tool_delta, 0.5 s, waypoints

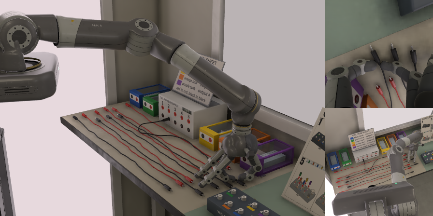R 232 806 1400, -4 100 -1, -99 -5 -15, 8, tips 0 -17 158, 30 123 158, 0 14 160, -30 123 158. Base. Camera 1590, -1 36 93, 100 1 0

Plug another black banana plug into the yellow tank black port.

R500500500500500500492t500502500i500502498m500494500r500502498 B500500500
